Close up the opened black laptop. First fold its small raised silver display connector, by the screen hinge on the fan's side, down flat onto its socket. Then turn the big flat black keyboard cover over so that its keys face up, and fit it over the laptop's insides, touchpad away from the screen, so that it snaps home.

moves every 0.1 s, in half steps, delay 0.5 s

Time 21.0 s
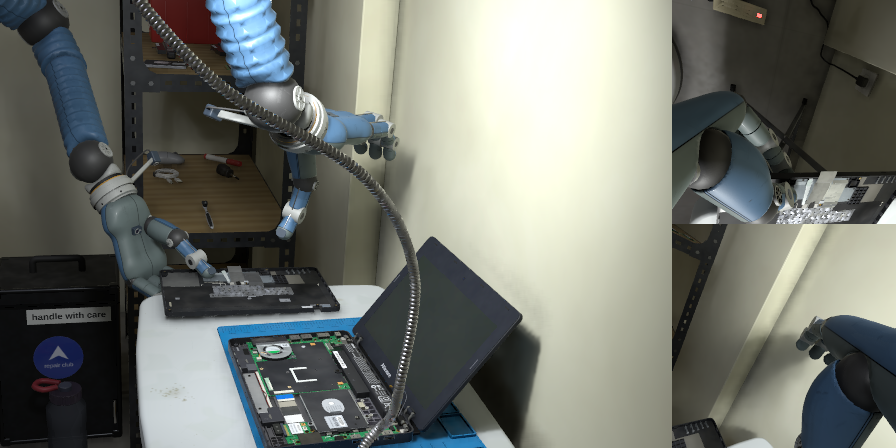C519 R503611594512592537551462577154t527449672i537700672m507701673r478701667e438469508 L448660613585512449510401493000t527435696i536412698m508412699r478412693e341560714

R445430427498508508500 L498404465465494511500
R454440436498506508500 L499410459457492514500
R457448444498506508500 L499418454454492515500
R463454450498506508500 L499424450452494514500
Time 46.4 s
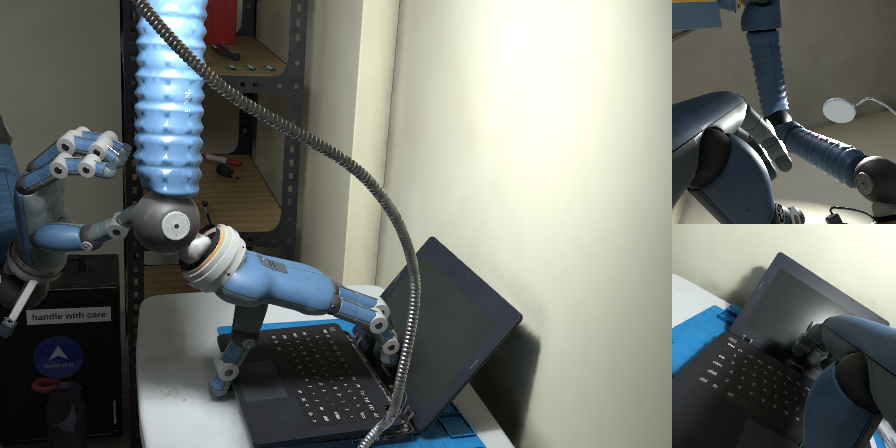C519 R498652516520598508593478528154t526457682i538691681m507692682r478693676e442490513 L428596534590468472537591516053t526465698i537386699m507385699r478385694e332609649

hold
R502496501
R505498503
R509498505
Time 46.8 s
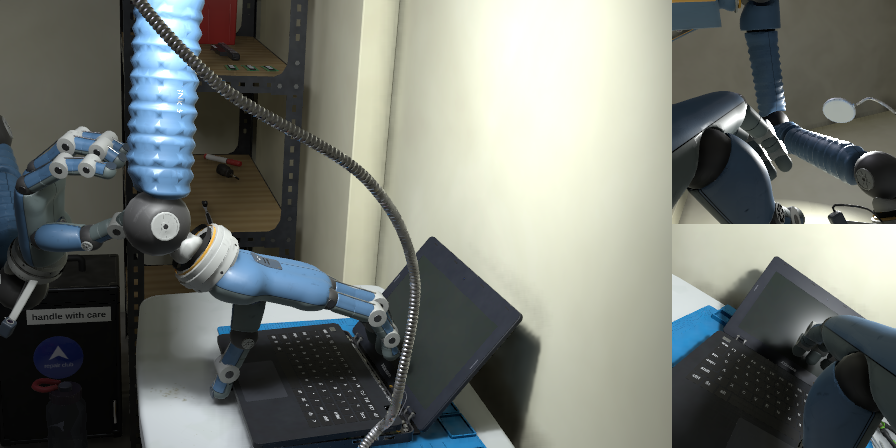C519 R498651514523597507593476528154t526457682i538691681m507692682r478693676e441490515 L428596534591468472537591516053t526465698i537386699m507385699r478385694e332609649

R511496505
R511494505500500500500
R512492506
R511494505
R512494504
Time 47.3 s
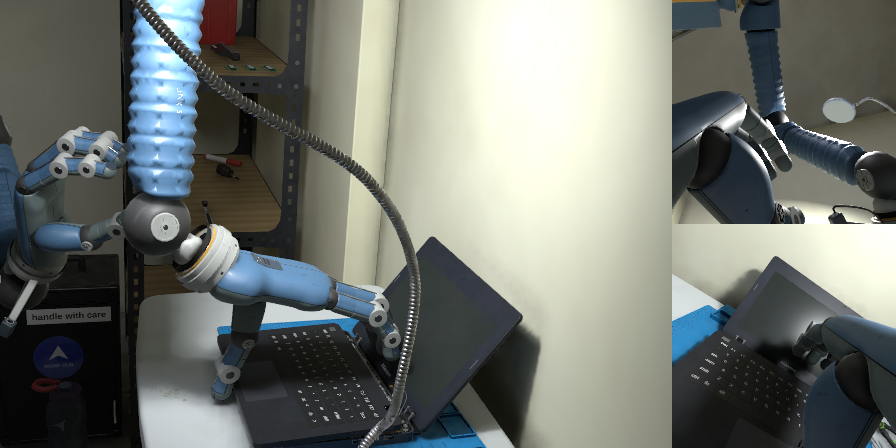C519 R499651514523597507593476528154t526457681i538691681m507692682r478693676e441491515 L428596534591468472537591516053t526465698i537386699m507385699r478385694e332609649

R510494503
R507494504
R504496505
R503496504
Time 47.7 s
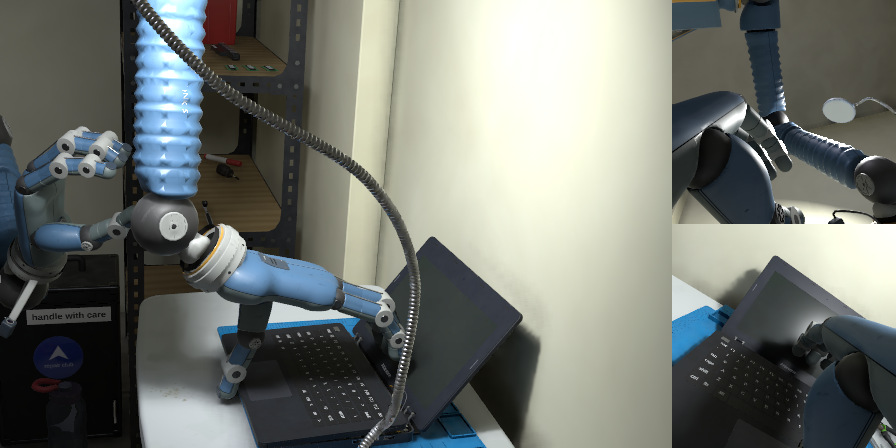C519 R501651515523597507593476528154t526457681i538691681m507692682r478693676e441490515 L428596534591468472537591516053t526465698i537386699m507385699r478385694e332609649

hold
hold
R497496501
R494494499i499497503m500496504r500496504
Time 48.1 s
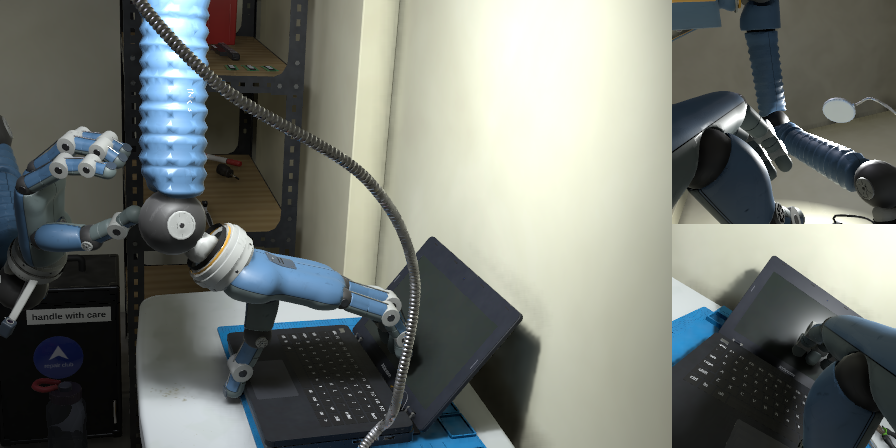C519 R503651516523597507593476528154t526457681i538691681m507692682r478693676e441490515 L428596534591468472537591516053t526465698i537386699m507385699r478385694e332609649

R489480499i499489509m500489510r500488510
R489466499499500502500i500489510m500488510r500488510
R486462506498500508500i500488509m500487509r500487509
R483468511495500518500i500488508m500487508r500488508
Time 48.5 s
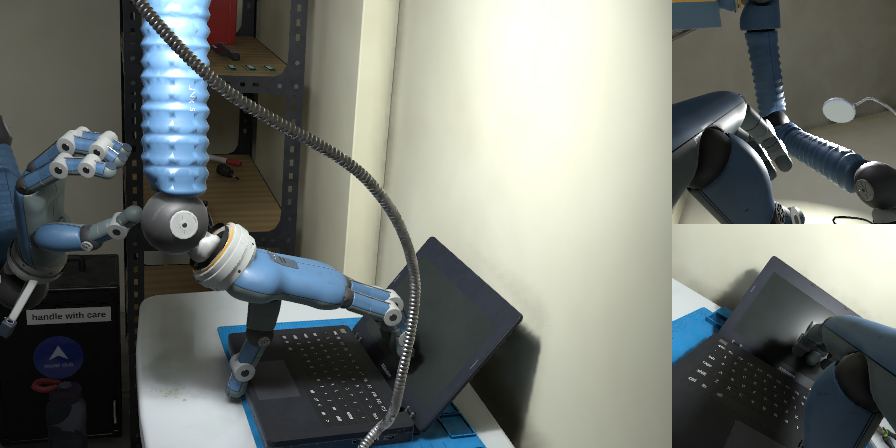C519 R503651516523597507593476528154t526457681i538691681m507692682r478693676e441490515 L428596534591468472537591516053t526465698i537386699m507385699r478385694e332609649

R482478518493500523500i500487508m500488507r500488507
R486484520492500525500i500487506m500488504r500488504
R494494521493500523500i500487504m500489502r500488502
R501500521494500520500t500509504i500497501m500499500r500496500
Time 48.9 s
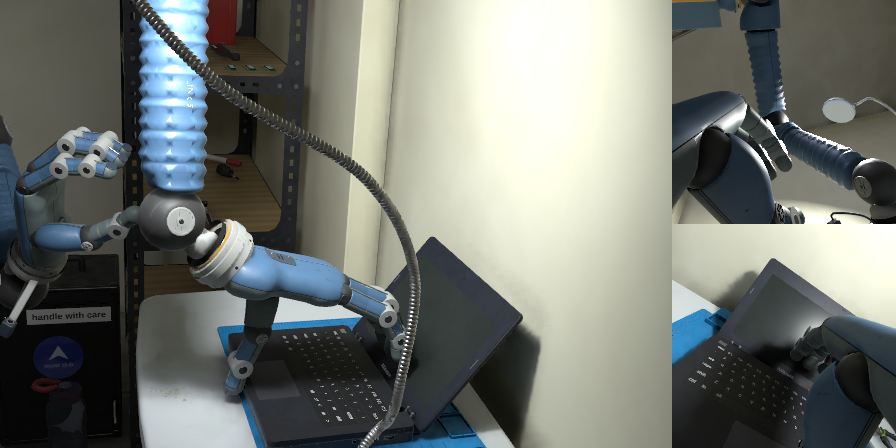C519 R502649516523597507593476528154t526457681i537683689m507683691r478683685e441488515 L428596534591468472537591516053t526465698i537386699m507385699r478385694e332609649

R503502513495500513500t500504502i500496501m500497500r500497500
R502498505t500508505i500498500m500497500r500498500
Rt500511507
Rt500509506
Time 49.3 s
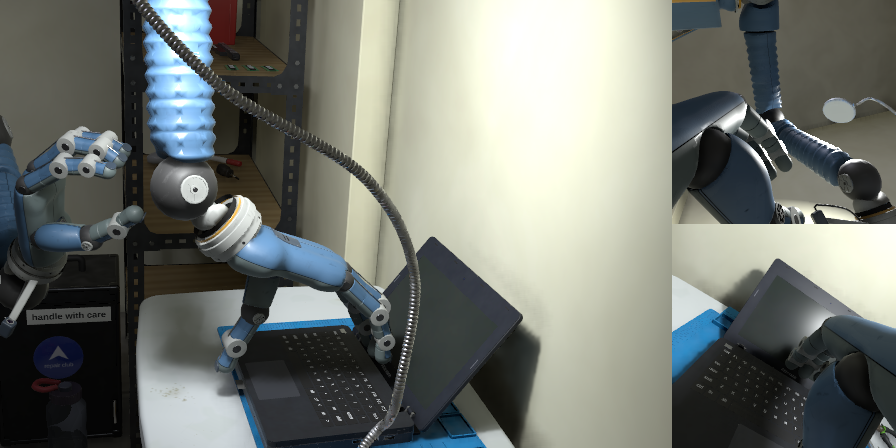C519 R499645518512599503595488529154t526458682i537668698m507668699r478668693e439479516 L428596534590468472537591516053t526465698i537386699m507385699r478385694e332609649

Rt500503502
Rt500499499
Rt500498498
hold
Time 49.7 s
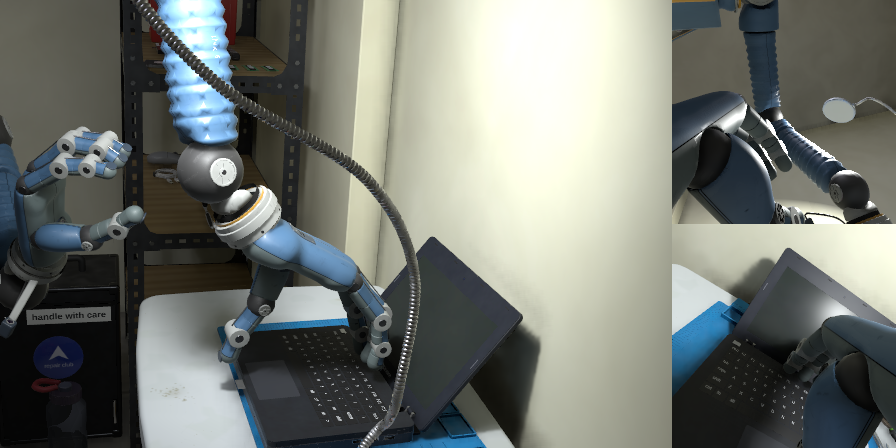C519 R499646520502600500596499529154t526463685i537660700m507662699r478662693e438476516 L428596534591468472537591516053t526465698i537386699m507385699r478385694e332609649

Rt501498500i500495501m500498500
Rt501507502i500487502m500493500
Rt500496497i500501500m499500500
Rt500499499m500502500
